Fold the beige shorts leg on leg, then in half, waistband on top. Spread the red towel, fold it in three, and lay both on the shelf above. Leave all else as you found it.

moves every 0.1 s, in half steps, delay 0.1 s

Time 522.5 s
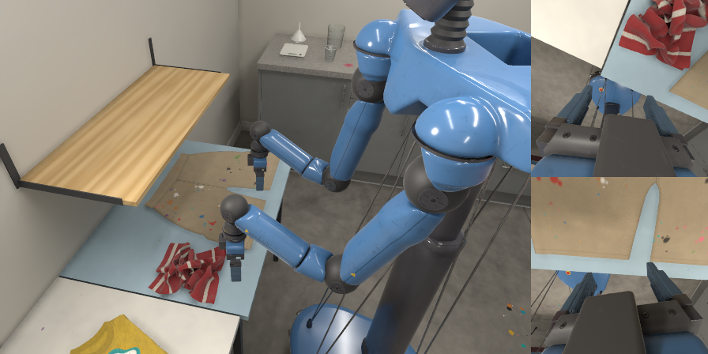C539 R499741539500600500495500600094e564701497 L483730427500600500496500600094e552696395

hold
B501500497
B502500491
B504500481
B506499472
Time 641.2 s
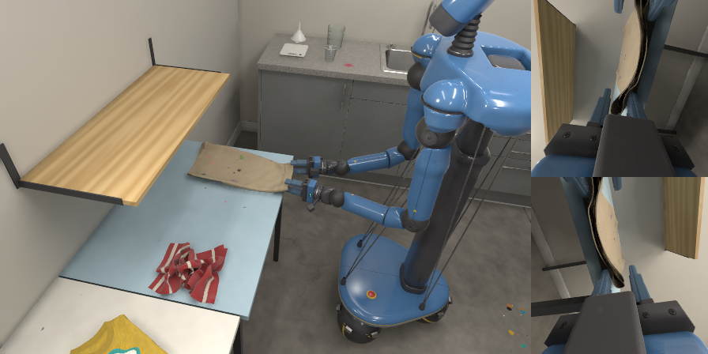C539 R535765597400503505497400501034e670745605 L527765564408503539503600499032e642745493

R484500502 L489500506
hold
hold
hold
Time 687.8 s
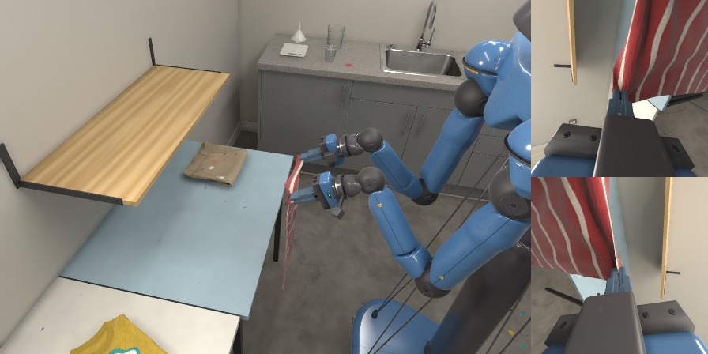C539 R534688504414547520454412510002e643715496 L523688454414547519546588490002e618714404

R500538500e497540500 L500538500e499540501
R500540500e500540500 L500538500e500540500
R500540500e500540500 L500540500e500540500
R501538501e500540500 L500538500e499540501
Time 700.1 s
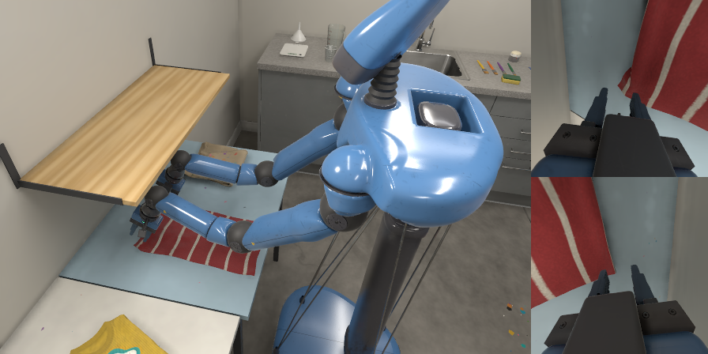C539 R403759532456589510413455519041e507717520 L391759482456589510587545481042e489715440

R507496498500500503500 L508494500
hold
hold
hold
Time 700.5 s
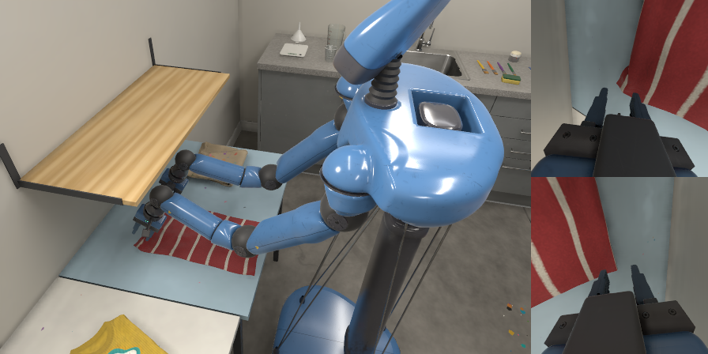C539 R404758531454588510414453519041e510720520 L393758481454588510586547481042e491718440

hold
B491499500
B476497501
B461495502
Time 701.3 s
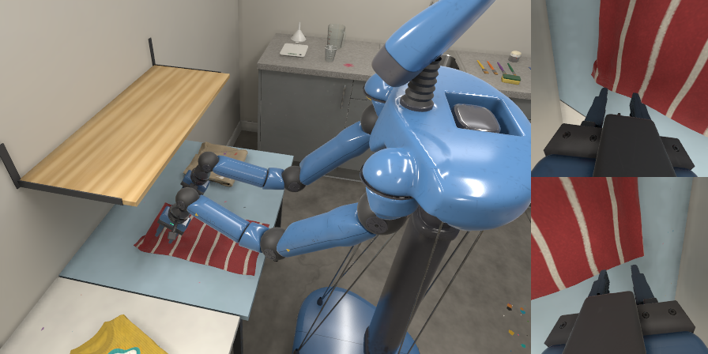C539 R429757528453588510414452519041e531720518 L418757478454588510586547482042e512717437

B478497501
hold
hold
hold
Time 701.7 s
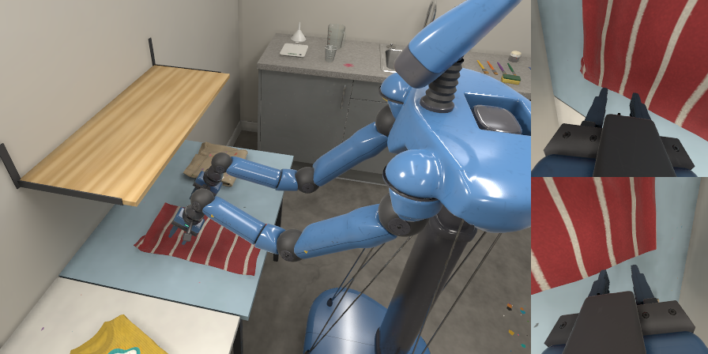C539 R437757527453588510414452519041e543720516 L426757477454588510586547482042e524718436

hold
hold
hold
hold
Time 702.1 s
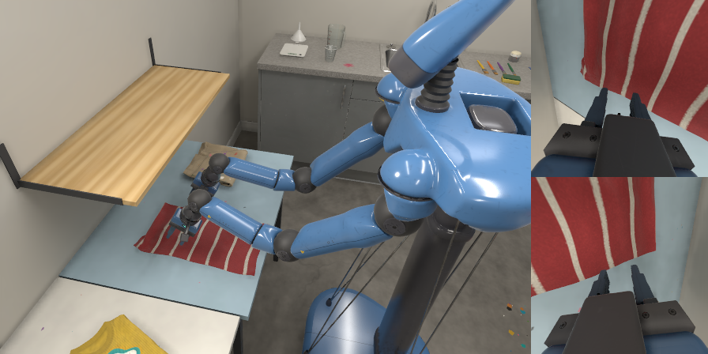C539 R436758527454588510414453519041e541720516 L425758477454588510586547482042e523718436

hold
R497502500
hold
R507498498500500500497 L507498498500500500497
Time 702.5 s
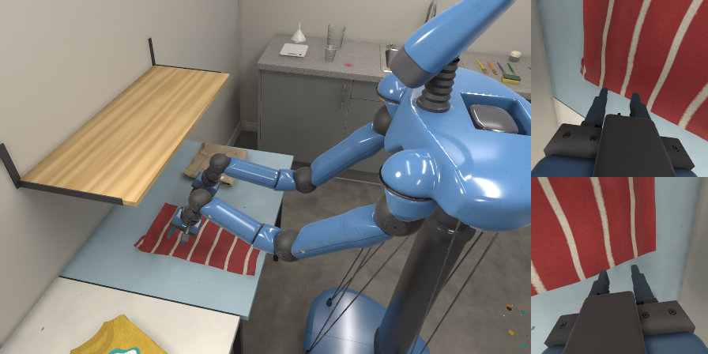C539 R436758527454588510414453519041e542720516 L425758477454588510586547482042e523718436

R522500494 L522500494
R539502488500500497500 L539502488500500497496
R558504483 L556504481498500496500
R570508478498500496500 L569506477498500496500
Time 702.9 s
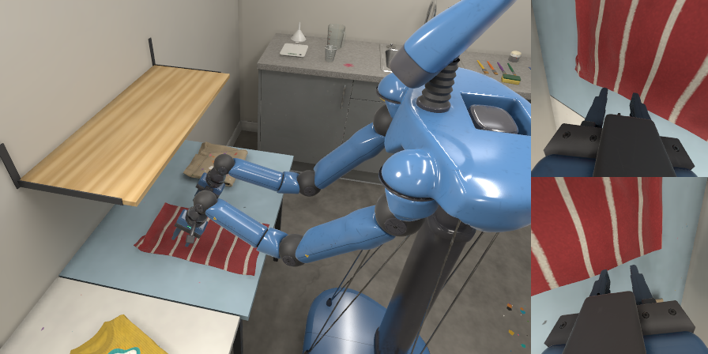C539 R442758525455589509413454519038e545723516 L431758475455589510587546482040e527721435

R576508478498500496500 L576508475498500496500
R576506478500500494497 L576508475498500496497
R576508478500502494500 L576508475498500496500
R576508478500502494500 L576508475500502494500
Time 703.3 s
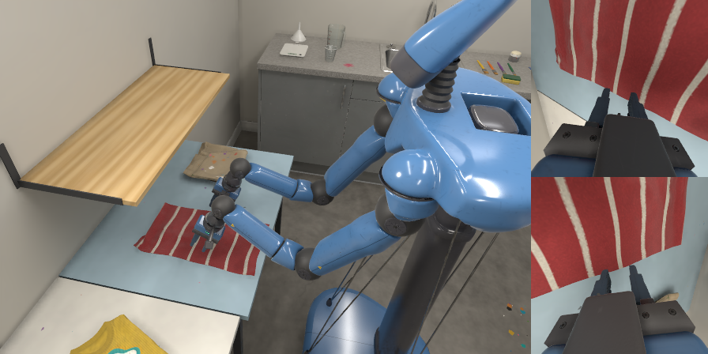C539 R459760520458590509412457519035e558732514 L448760470458590509588543481035e538731430

R576508478500500494500 L574508477498502493500
R576508478497500494497 L574508477
R576508478497500494500 L576508475498500496500
R570508478500500494500 L569508477500500494497
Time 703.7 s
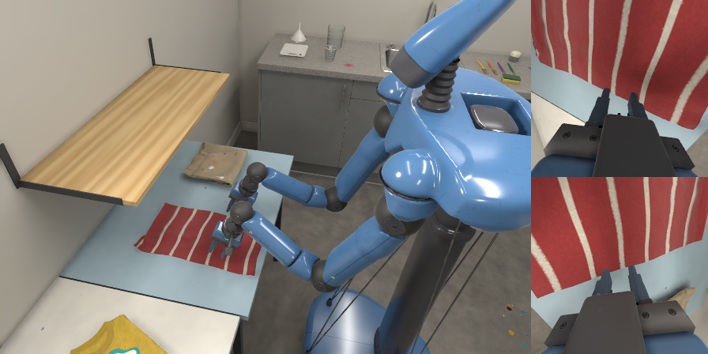C539 R476762515461592508411460520032e571738512 L465762464461592509589540480035e551738424

R555506483 L553506482498500496500
R536504488500500497500 L536504488
R518502495 L517502494500500497500
hold
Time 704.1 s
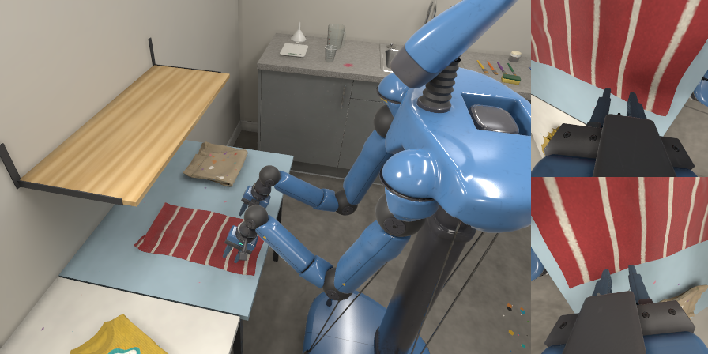C539 R487763512463593508410462520032e580742511 L475763461463592508590538480032e560741420

hold
hold
hold
hold
R500500500
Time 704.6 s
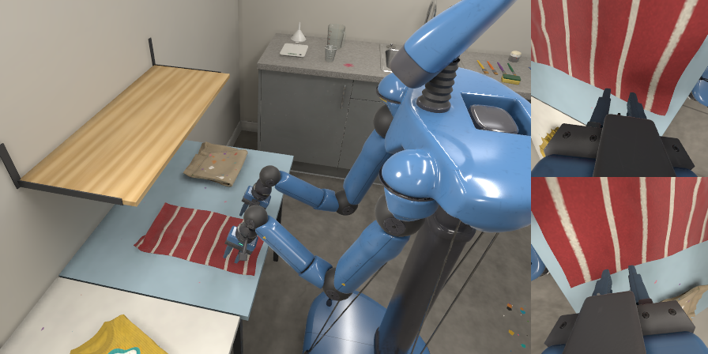C539 R487763512463593508410462520032e581742511 L475763461464593508591537480032e560742420

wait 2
R500500500 L501500501
Re504488501 Le506490497
R500500500e508482500 L500500500e508482497
Re510478501 Le510478495
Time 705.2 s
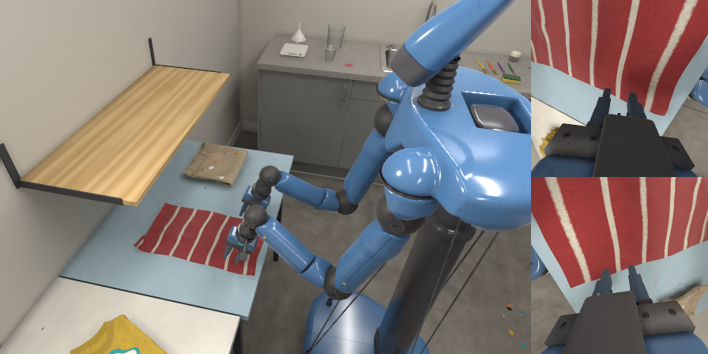C539 R487763512463593508410462520032e581741511 L475763461464593508591537480032e560741419

Re510478501 L501502499e510478495
Re511474500 Le511474494
Re513470501 Le511470494
R500502500e513466501 Le511466494
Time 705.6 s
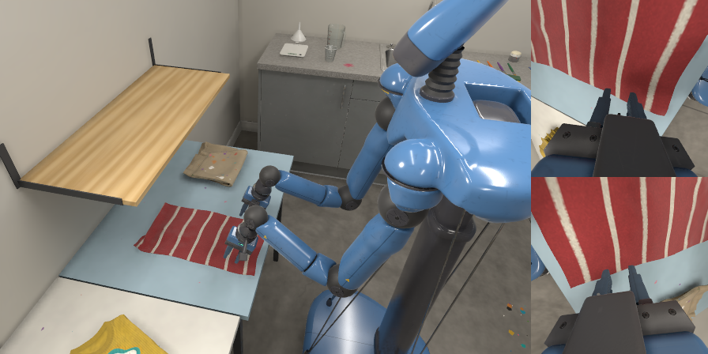C539 R487763512463593508410462520032e583736511 L475763461464593508591537480032e562735418

Re513464501 Le511464494
Re511462500 Le510462495
Re510462501 Le510462495
Re508462500 Le507462496
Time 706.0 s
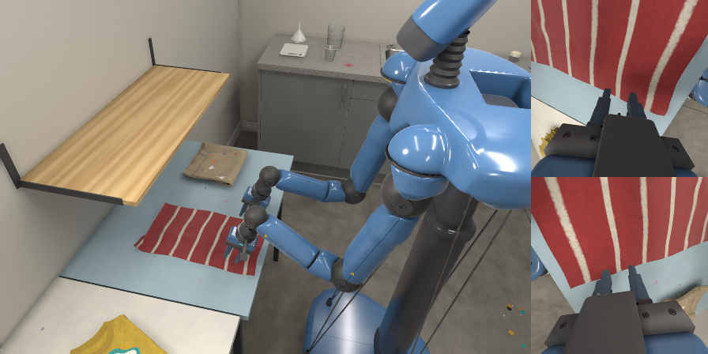C539 R487763512463593508409463520032e586728511 L475763461464593508591537480032e564727417

Re507462501 Le507462496
Re507462501 Le506462497
Re506462500 Le506462497
R501498499e504462501 Le504462498
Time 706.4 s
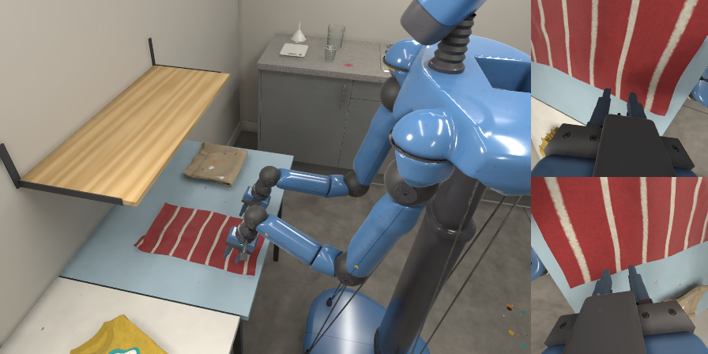C539 R487763512463593508409462520032e587719511 L475763461464593508591537480032e565719416

Re503462500 Le504462498
Re503462500 Le503462500
R500498500e500466500 L500498500e501466499
Re500472500 Le500472500
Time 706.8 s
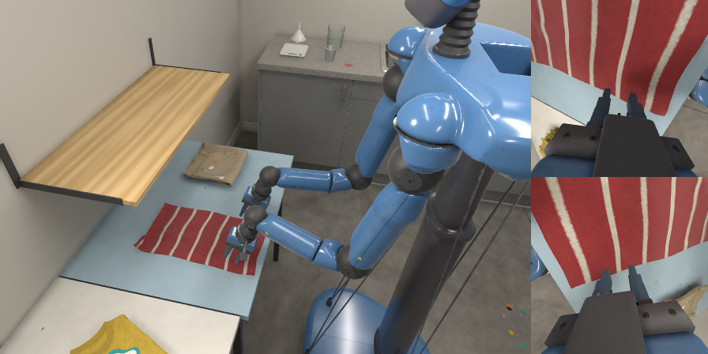C539 R487763512463593508409463520032e588711511 L475763461464593508591537480032e566710416

Re500480500 Le500480500
Re500486500 Le500486500
hold
hold
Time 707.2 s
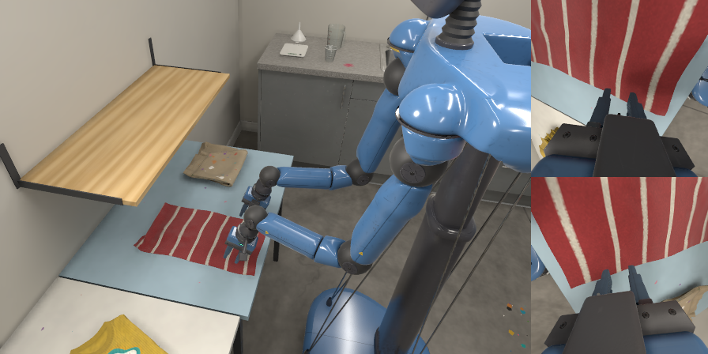C539 R487763512463593508410462520032e588706511 L475763461464593508591537480032e566705416

hold
hold
R501498501499500499500 L503498500
R507498498498500496500 L507498498498500496500
R514500497498500490500 L514500497497500489500
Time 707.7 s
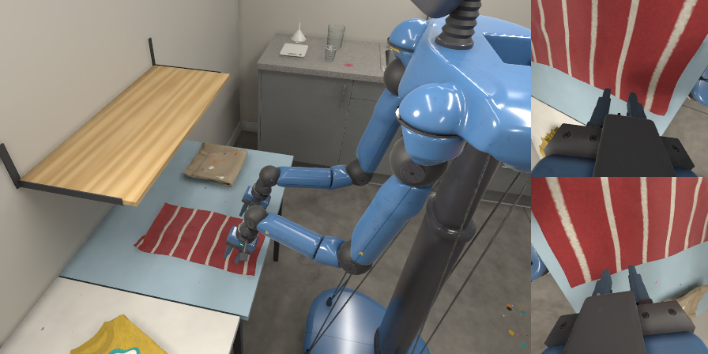C539 R487763512464593508409463520032e588706511 L476763461464593508591537480032e566705416

R522502494495500482500 L522502494497500483500
R529504492494500478500 L529504492495500479500
R532504492495500476500 L532504492495500476500
R534504491495500476500 L532502492494500475500
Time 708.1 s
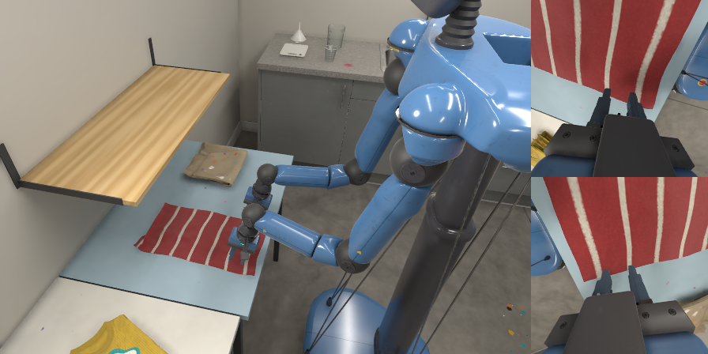C539 R492764511477597505405477521032e586705511 L481764459477597505595523479032e564705417

R532502492494500475500 L534502491494500475500
R532502492495500476500 L531504491494500478500
R525502494497500480500 L525502494495500482500
R518502495497500486500 L518500495497500486500
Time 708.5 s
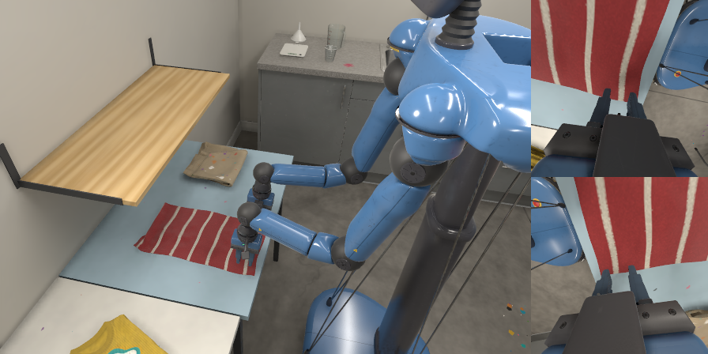C539 R500764509495600501403495522032e583704511 L488765457495600501597505478032e561704418

R510500498498500493500 L510500495
L504500498500500497500
hold
hold
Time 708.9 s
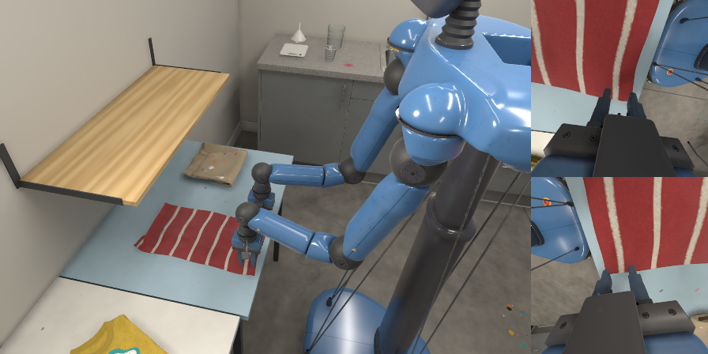C539 R501765508500600500402500522032e581704511 L490765457500600500598500478032e560704419

R501502499 L501502499
R506506497500500500497 L503508497500500500497
R507512496 L506512497
R507516496 L507514496
R506518497 L506516497
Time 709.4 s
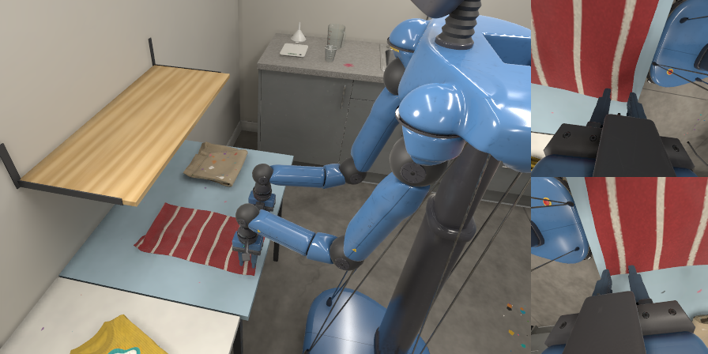C539 R502766508500600500402500522032e582704511 L490766456500600500598500478032e561704418

R504518498 L503518497
R500516500 L501518499
R500516500 L501518499
R500514500 L500514500
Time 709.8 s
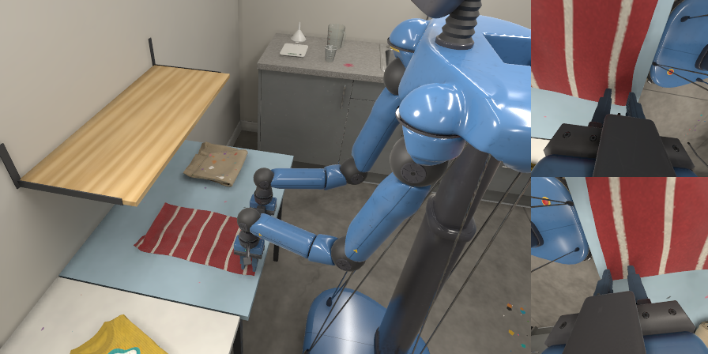C539 R503770507500600500402500522029e582704511 L491770456500600500598500478029e561704418

R500510500 L500510500
R500504500
R500502500500500500497 L500502500500500500497
R500502500499500499496 L500502500500500500496
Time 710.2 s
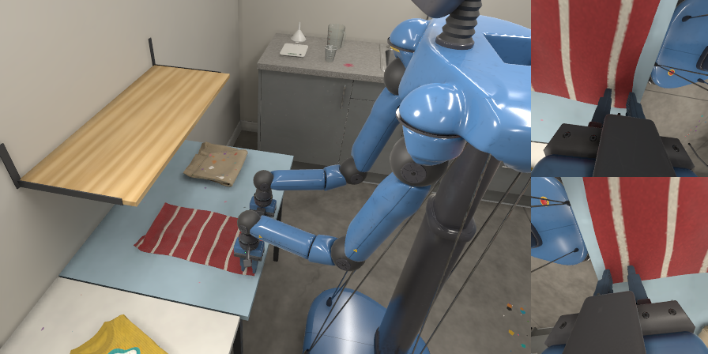C539 R503772507500600500402500522029e582704511 L491772456500600500598500478029e561704418

R500502500499500499509 L500502500500500500509
R500502500500500500500 L500502500500500500490
L500502500500500500503
hold
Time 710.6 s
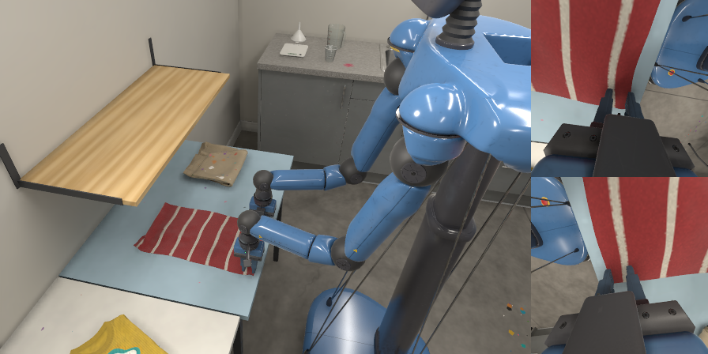C539 R503772507500600500402500522025e582704511 L491772456500600500598500478025e561704418

hold
hold
hold
hold
